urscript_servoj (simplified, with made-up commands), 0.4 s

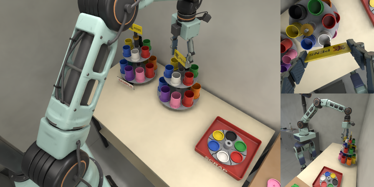R joints -24 42 -9 70 6 69 22, 600 191 340, -1 -1 -100, -12 -99 1, 88. Torso joints 446. Base. Camera 114 -249 905, 33 53 -78, 81 -58 -6
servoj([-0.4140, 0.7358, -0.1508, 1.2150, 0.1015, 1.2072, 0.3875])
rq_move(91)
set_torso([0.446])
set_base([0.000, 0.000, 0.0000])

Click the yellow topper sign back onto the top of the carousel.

servoj([-0.4011, 0.9364, -0.1466, 0.7515, 0.1134, 1.4659, 0.4482])
rq_move(114)
